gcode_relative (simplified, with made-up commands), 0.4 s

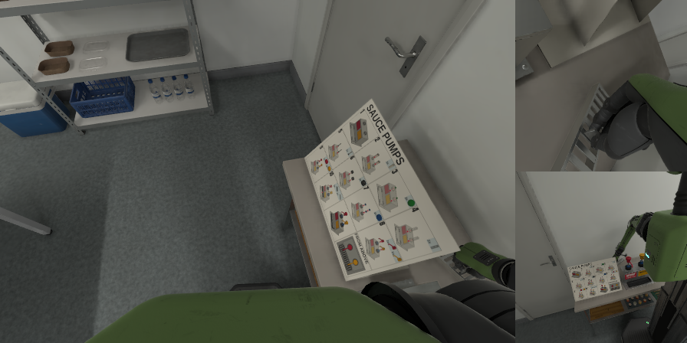R 200 -584 93, -12 -44 -89, 89 35 -29, 0, tips 15 42 123, 24 54 125, 6 55 125, -10 43 56. Base. Camera 117 -4 815, 50 -2 -87, -4 -100 0

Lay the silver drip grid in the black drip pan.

G91 G1 X1.4 Y-0.2 Z-0.5
M100 (base) -3.6 0.0 0.0
